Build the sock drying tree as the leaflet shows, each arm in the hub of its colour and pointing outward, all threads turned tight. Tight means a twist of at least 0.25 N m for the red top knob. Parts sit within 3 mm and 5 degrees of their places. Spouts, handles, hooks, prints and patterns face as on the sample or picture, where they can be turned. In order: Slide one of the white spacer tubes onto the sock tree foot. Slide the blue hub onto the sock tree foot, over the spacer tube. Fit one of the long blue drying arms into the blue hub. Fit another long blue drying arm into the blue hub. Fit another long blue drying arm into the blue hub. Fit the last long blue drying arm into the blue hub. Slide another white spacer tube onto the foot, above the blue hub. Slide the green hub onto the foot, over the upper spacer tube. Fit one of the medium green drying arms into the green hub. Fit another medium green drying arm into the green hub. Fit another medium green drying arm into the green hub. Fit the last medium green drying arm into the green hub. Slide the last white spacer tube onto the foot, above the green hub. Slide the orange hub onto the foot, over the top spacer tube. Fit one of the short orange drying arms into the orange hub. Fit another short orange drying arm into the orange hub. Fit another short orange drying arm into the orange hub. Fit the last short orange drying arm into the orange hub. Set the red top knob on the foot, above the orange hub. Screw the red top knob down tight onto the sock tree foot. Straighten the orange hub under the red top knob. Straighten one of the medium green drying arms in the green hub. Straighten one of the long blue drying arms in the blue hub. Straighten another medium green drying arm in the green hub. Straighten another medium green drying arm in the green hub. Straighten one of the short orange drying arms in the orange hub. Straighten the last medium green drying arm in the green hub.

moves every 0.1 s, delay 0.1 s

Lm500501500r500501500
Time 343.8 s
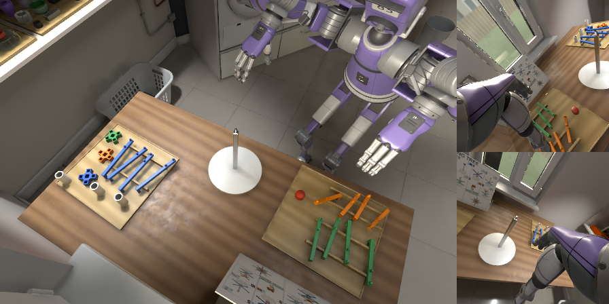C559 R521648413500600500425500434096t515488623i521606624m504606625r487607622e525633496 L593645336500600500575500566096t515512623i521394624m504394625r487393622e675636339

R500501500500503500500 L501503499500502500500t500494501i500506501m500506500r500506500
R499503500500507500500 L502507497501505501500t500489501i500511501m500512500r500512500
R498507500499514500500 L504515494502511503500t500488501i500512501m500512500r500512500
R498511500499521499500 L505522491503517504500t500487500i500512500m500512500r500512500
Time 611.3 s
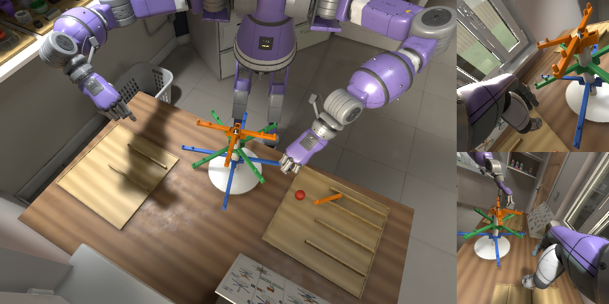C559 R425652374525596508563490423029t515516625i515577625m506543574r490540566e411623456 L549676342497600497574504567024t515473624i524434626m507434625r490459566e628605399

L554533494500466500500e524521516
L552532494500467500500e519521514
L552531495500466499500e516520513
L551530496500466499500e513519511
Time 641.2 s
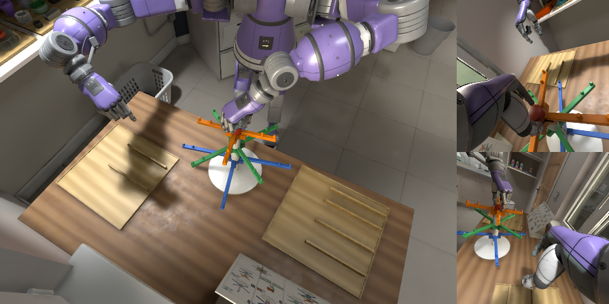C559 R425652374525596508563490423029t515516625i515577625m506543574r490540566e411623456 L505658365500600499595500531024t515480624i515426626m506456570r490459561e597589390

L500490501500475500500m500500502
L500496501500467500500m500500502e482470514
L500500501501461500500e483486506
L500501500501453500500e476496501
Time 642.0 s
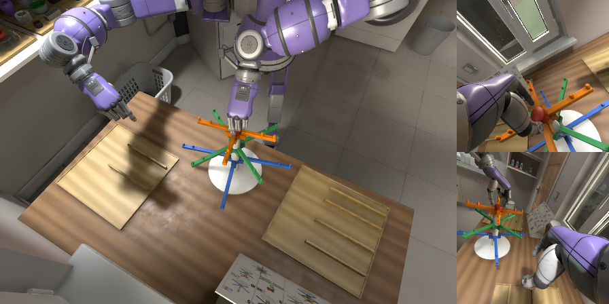C559 R425652374525596508563490423029t515516625i515577625m506543574r490540566e411623456 L505655365501600500515500599024t515480624i515426626m506456574r490460566e581578395

L500500501500443500500e453511504
L500500501500443500500e459531494
Re500500500 L500501501500443500500e467549487
L501502501501444500500e470554488
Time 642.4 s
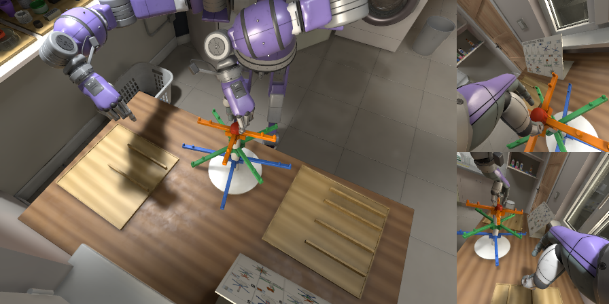C559 R425652374525596508563490423029t515516625i515577625m506543574r490540566e411623456 L505655365500600499439500580024t515480624i515426626m506456574r490460566e563583395

L501503501501447500500
L501504501501460500500
L500504501501475500500e484507505
L500503501501489500500e492499504
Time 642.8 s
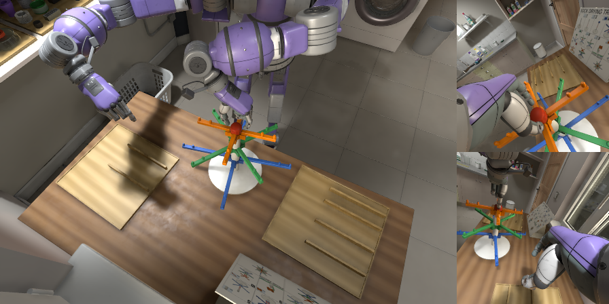C559 R425652374525596508563490423029t515516625i515577625m506543574r490540566e411623456 L505656365500600500404500527024t515480624i515426626m506456574r490460566e552599392

L500501500500497500500
hold
hold
hold
Li500501500
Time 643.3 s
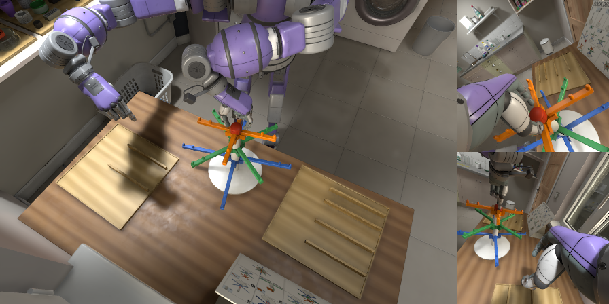C559 R425652374525596508563490423029t515516625i515577625m506543574r490540566e411623456 L505656365500600500402500521024t515480624i515426626m506456574r490460566e550599393

L500500501t500495500i500506500
hold
L500500501500501500500i500506500
L500500501500504500500t500496500i500505500
L500500500500523500500e514500493
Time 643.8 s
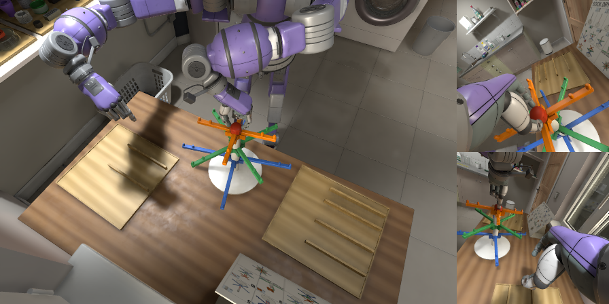C559 R425652374525596508563490423029t515516625i515577625m506543574r490540566e411623456 L505656366500600500403500524017t515476624i515432626m506456574r490460566e551598393

L500500500500543500500t499500500i500502499e528502487
L500500500500555500500t499497499i501507498
L500500500500558500500t499492498i502511497m500500497r500500497e540488490
L499500500500557500500t500490498i502513497
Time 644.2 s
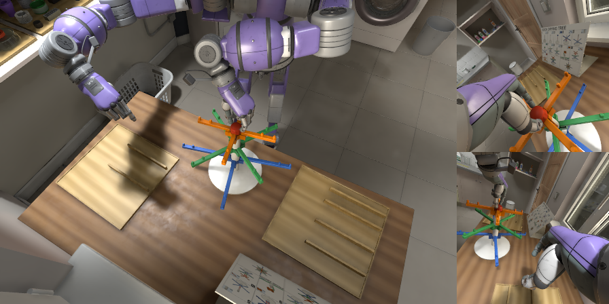C559 R425651374525596508563490423029t515516625i515577625m506543574r490540566e411623456 L506656366500600500433500574015t516475624i515433625m506456574r490460566e560598389

L499500501500557500500t500492498i502510498m500500497r500500497
L499501501500558500500t497496499i501507499m500500497r500500497
L499502501500558500500m500500497
L499502501501558500500m500500497r500500497
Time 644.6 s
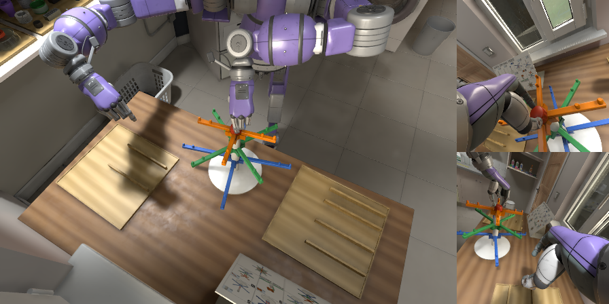C559 R425652374525596508563490423029t515516625i515577625m506543574r490540566e411623456 L505656366501600499508501600013t516473624i515433625m506456570r490460561e579596387

L500502501501556500500t500497499m500500497r500499498e546515499
L500502501501554500500
L500502501501550500500m500500499
L500502501501548500500
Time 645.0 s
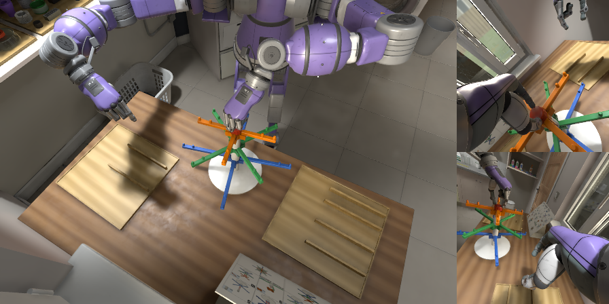C559 R425652374525596508563490423029t515516625i515577625m506543574r490540566e411623456 L505656366501600499575500566013t515472623i515433626m507456566r490459559e597601387

L500502501501547500500
L500502501501546500500i501508498m500500501e495530495
L499502501502550499500e481542493
L500502501502553499500t500496500i501509498r500500501
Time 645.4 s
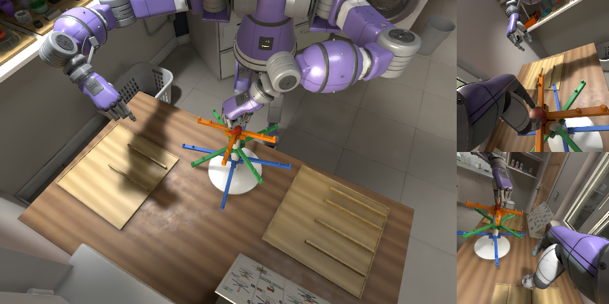C559 R425652374525596508563490423029t515516625i515577625m506543574r490540566e411623456 L505656365500600498600500505012t515473623i515434625m507456567r490459559e601610386

L500503501502557499500i501508498
L500502501501554500500
L500502502502536500500t500496499
L501502502501515499500t500495499
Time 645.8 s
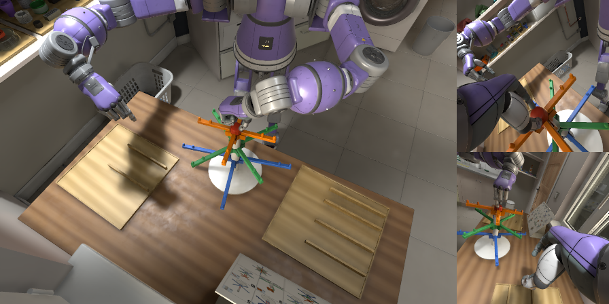C559 R425652374525597508563490423029t515516625i515577625m506543574r490540566e411623456 L505656366499600499577500436011t516472624i515436625m507456567r490459560e586621383

L501502501
hold
L500500500500500500500
hold
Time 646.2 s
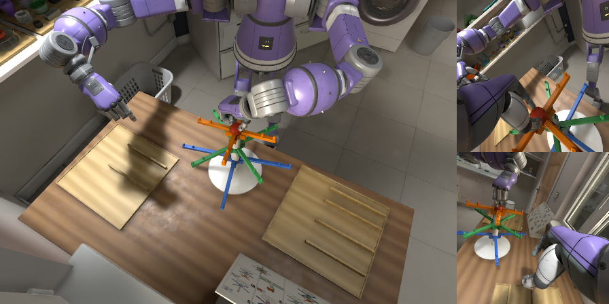C559 R425652374525596508563490423029t515516625i515577625m506543574r490540566e411623456 L505656366499600499573500432011t516472624i515436625m507456567r490459560e582621383

hold
Lt500494498i501507498m500500499r500500499
Lt500493498i501508498
Lt500496499i501505499m499500500
Lt499503500i500496500m500500502r500501504
Lt500508501i500490501m500502505r500501506
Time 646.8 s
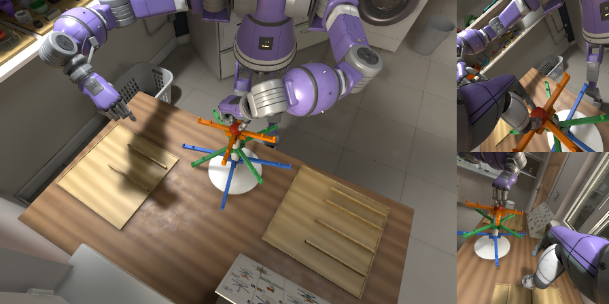C559 R425652374525596508563490423029t515516625i515577625m506543574r490540566e411623456 L505656366499600499573500432009t516471623i515437625m506456567r490459559e583621383

Lt499509501i499489501m500500507
Lt500509501i500491501r500500504
Lt500504500i500497500r500500502
Lt500501500
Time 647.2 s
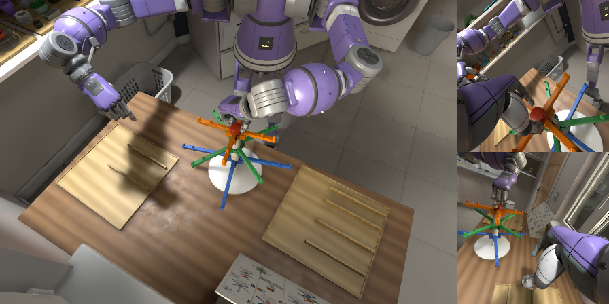C559 R425652374525596508563490423029t515516625i515577625m506543574r490540566e411623456 L505656366499600499573500432024t515481624i515426626m506457573r490460566e582621383

hold
L500499500501495499500
L500498500501487499500
L501499500501472499500
L501500500500457500500
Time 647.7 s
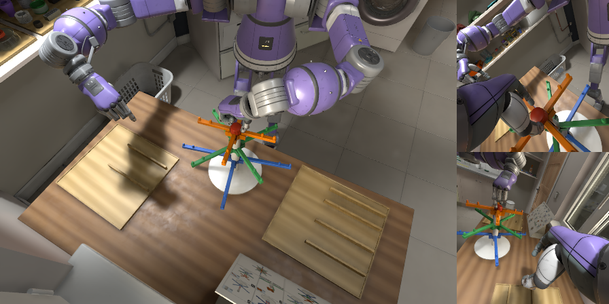C559 R425652374525596508563490423029t515516625i515577625m506543574r490540566e411623456 L505655366500600500581500442024t515481624i515426626m506456574r490460566e587621383

L501500500500450501500e541489504
L501499500500449501500
L500499501500449501500
L499500501501451501500
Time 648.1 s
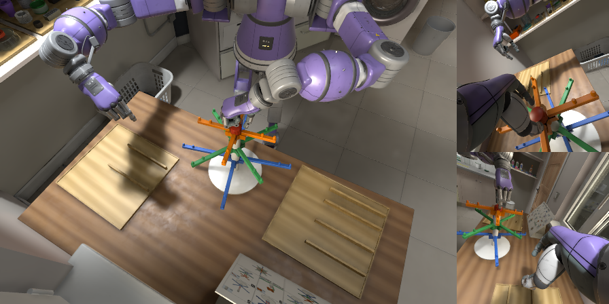C559 R425651374525596508563490423029t515516625i515577625m506543574r490540566e411623456 L505655366501600499600499499024t515481624i515426626m506456574r490460566e599617385

L499499500501450501500
L500500500500449500500
L499500500500448500500e477482498
L499499499500446500500
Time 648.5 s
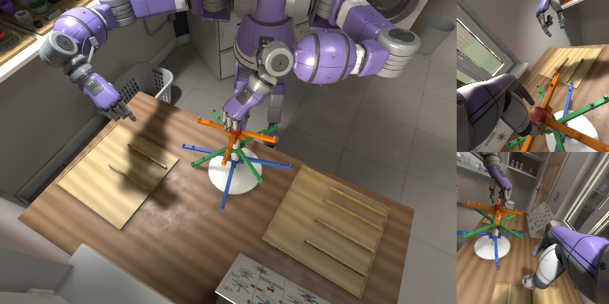C559 R425652374525596508563490423029t515516625i515577625m506543574r490540566e411623456 L505656366501600500578499563024t515481624i515426626m506456574r490460566e600609386

L500500499500446500500
L500500500500446500500e453489501
L500500500500445500500
L500500500500445499500e449489507
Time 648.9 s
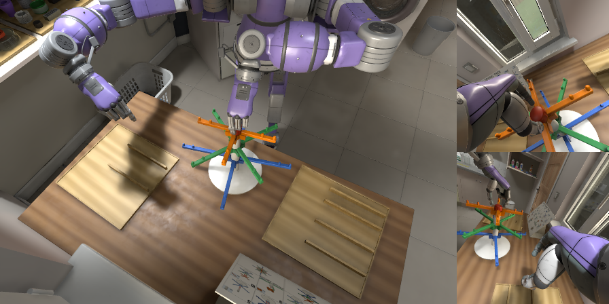C559 R425652374525596508563490423029t515516625i515577625m506543574r490540566e411623456 L505656366500600500514500599024t515481624i515426626m506456574r490460566e585604385

L500501500501447499500e448476514
L500500500500446499500e451477517
L500498500500446499500
L500500500500445500500e460510511
